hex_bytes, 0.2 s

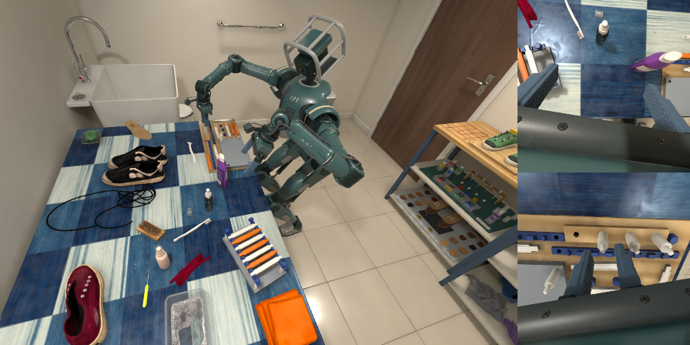R -232 759 1171, 0 100 0, -53 0 85, 28. L 10 579 661, -50 86 -6, -10 1 99, 110. Base. Camera 1594, 7 69 72, 100 -10 0

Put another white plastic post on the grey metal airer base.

7FF7FB879800800800BEF800800800800800800000800800800
